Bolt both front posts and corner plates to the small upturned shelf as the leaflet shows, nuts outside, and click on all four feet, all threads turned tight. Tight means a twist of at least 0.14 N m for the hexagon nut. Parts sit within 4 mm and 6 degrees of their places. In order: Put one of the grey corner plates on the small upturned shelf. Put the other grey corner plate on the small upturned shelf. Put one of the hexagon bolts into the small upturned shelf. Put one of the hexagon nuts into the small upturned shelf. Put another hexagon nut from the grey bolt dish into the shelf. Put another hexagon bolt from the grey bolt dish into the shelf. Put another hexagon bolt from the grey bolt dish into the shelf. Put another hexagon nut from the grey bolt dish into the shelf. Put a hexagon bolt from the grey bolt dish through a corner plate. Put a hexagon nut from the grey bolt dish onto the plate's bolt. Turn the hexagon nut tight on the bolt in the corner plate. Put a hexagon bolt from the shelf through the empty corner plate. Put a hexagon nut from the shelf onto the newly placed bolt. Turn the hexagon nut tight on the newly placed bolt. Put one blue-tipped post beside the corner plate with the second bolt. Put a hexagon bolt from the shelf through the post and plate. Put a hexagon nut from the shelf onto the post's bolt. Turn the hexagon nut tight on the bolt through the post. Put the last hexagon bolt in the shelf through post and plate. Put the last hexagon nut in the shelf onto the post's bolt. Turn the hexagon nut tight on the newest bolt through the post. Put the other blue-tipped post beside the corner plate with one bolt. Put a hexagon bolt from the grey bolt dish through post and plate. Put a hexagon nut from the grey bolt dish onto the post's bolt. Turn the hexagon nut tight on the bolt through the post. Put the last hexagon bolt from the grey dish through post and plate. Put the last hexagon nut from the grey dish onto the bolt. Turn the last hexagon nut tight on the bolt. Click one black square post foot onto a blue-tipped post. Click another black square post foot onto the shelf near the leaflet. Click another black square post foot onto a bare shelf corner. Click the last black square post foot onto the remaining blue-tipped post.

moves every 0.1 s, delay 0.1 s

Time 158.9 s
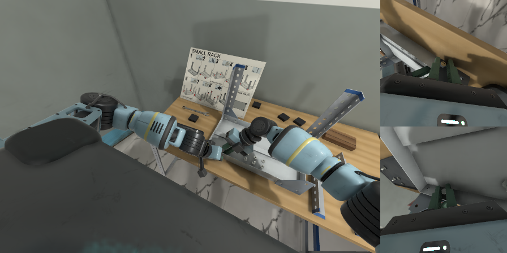C549 R534640332443582504574553459012e591577259 L532642326558579518423547543018e430575331 E528549

hold
hold
hold
L499501500508500515482e526490508
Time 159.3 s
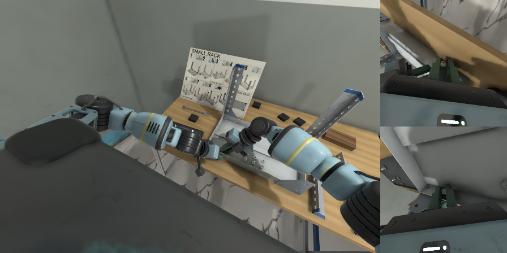C549 R534640332443582504574553459012e591577260 L532642326561578517424550542018e426576330 E528549

L499502500516500530500
L499502501521500539500e575482508
L499502502523500542500
L498502502523501542500
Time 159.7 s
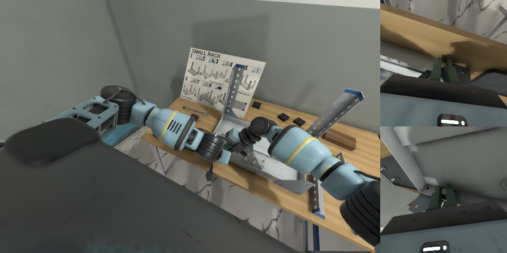C549 R534640333444583503575552459012e591577260 L531642327523590537413503548012e445571333 E528549

L498501502521501540500e578495478
L499501501515500527500
L499501501506500511510
L499502501495501492506
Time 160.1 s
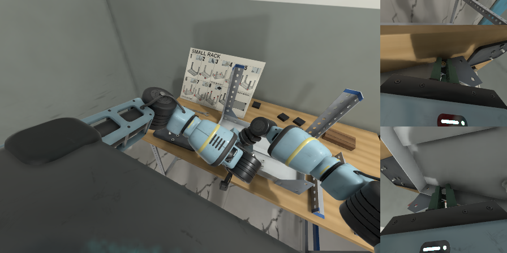C549 R534640333443582504574553459012e591577260 L531642328483578560424451542015e476569326 E528549

L501502500486501475500
L501501500480500463500e429503522
L501500499477500458500
L502499499476500457500e413513504
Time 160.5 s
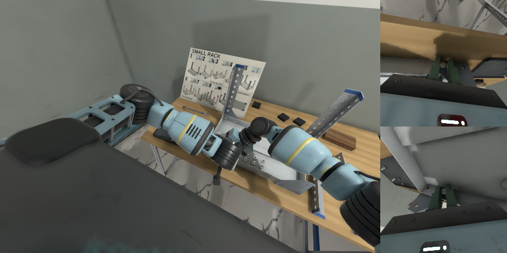C549 R534640332443582504574553459012e591577259 L531643327515590542413492549018e460569331 E528549

L502498499478500459500
L501497500483500468500
L499499499491500483500
L500500500501500501482
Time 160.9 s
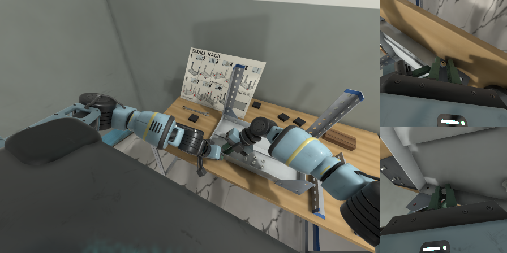C549 R534640332444582504574553459012e591577260 L532642327559579517424548543018e429576330 E528549

L500501500511500520500e535488509
L500502500518500533500
L499502501522500540500e581483505
L498502501523500543500
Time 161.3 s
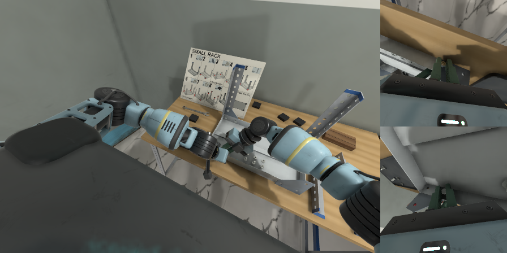C549 R534640333444583503575552459012e591577260 L532643327532589532413514548012e440572333 E528549

L498502501522500542500
L498501501519501536500e569497477
L499501501511501521500
L499501501502501504510
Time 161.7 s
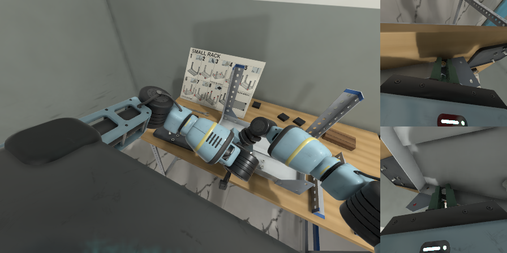C549 R534640333443582504574553459012e591577260 L531642328484579559423452543012e474569327 E528549

L499502500491500484506
L500502500483500470500
L501501500479500461500e423505520
L502500499477500457500
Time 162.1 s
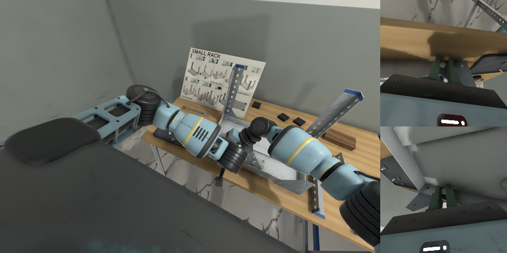C549 R534640332443582504574553459012e591577260 L531643327507589546414482548018e465569330 E528549

L502499498477500458500e416514500
L501498500479500461500
L500498500486500474500
L499499500495500490482
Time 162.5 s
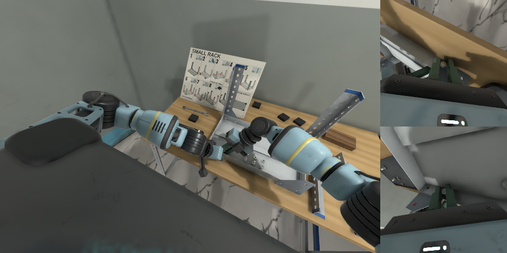C549 R534640332444582504574553459012e591577260 L532643327557580518422545543018e431574331 E528549

L500501500505500509500
L500502500514500526500e546486510
L499502501520501537500
L499502501523501542500e585484501
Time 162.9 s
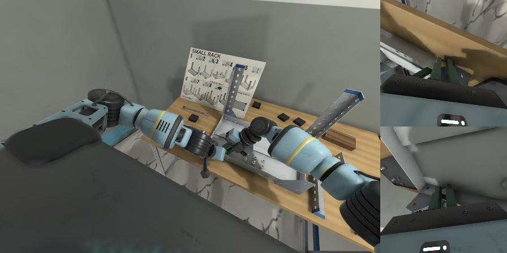C549 R534640333444583503575552459012e591577260 L532642327540587528415524547012e436574332 E528549

L498503501523500543500
L498502501522500540500
L498501501516501530500e557498479
L499501501508501515500
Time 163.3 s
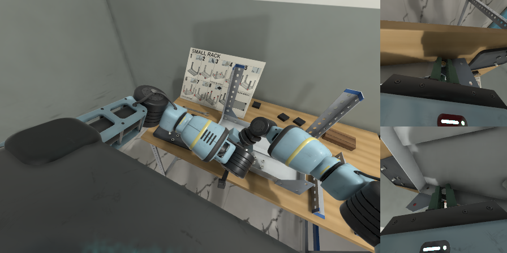C549 R534640333444582504574553459012e591577260 L531642327488581557421457543012e470569328 E528549

L499502501497501496510
L500502500488500478506
L501502500481500466500e433502522
L501500500477500459500
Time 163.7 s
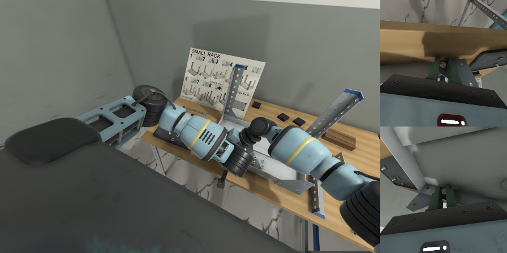C549 R534640333443582504574553459012e591577260 L531643327500586551416472547018e469569329 E528549

L502499499476500457500e412512506
L502499499478500458500
L501498499482500465500
L499498499489500480500
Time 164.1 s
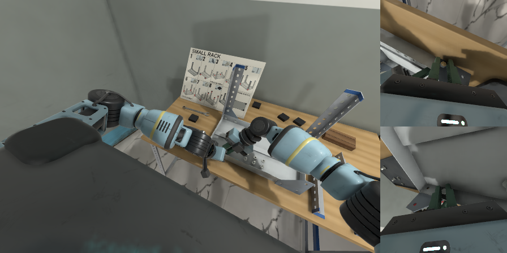C549 R534640333444582504574553459012e591577260 L532643327552583521419539545018e435574332 E528549

L500500500499500498482
L501501500509500517500e530489509
L500502500517500531500
L499502501522501539500e577483507
